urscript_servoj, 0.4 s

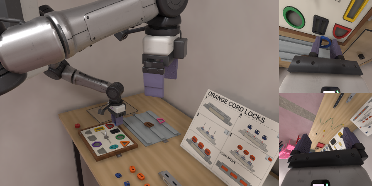R joints 99 23 -82 77 -84 103 -125, 599 -109 558, 0 0 -100, 0 100 0, 94. L joints -38 33 17 107 37 -75 52, 179 489 56, 0 0 -100, -84 54 0, 31. Torso joints 521. Base. Camera 757 -636 778, -34 85 -41, 93 36 -2
servoj([1.7230, 0.3999, -1.4369, 1.3433, -1.4747, 1.7891, -2.1783]) # right
rq_move(0) # right
servoj([-0.6602, 0.5688, 0.2957, 1.8608, 0.6481, -1.3116, 0.9126]) # left
rq_move(171) # left
set_torso([0.521])
set_base([0.000, 0.000, 0.0000])

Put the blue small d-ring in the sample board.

servoj([-0.7264, 0.2689, 0.4411, 1.9879, 0.4886, -1.3870, 1.3762]) # left
rq_move(181) # left
set_base([0.000, 0.000, 0.0003])
